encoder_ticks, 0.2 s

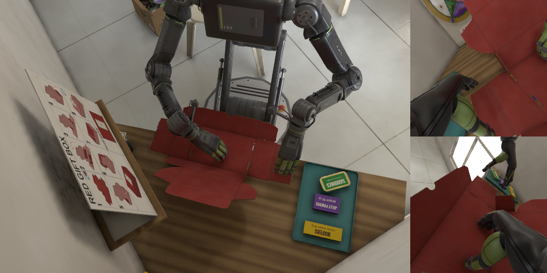R joints 40 18 -39 87 64 -81 -44, 478 -32 863, 1 0 -100, 11 99 0, 79, tips 15 0 124, 21 94 126, 4 94 125, -13 95 121, -27 92 108. L joints 19 39 -18 118 34 -82 31, 473 236 908, 0 -10 -100, -100 6 -1, 96, tips 15 12 123, 21 -106 124, 4 -106 125, -13 -107 122, -28 -104 102. Torso joints 450. Base. Camera 1025 225 2315, -37 -19 -91, -25 96 -9
2501,2249,1603,3038,2774,1128,1549,79,15,0,124,21,94,126,4,94,125,-13,95,121,-27,92,108,2265,2497,1844,3393,2437,1117,2397,96,15,12,123,21,-106,124,4,-106,125,-13,-107,122,-28,-104,102,450,0,0,2048

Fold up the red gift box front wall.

2483,2254,1602,3050,2761,1144,1556,80,15,-1,125,21,95,126,4,94,125,-13,95,121,-28,95,106,2154,2531,1941,3443,2513,1198,2407,96,15,12,123,21,-106,124,4,-106,125,-13,-107,122,-28,-104,102,450,0,0,2048
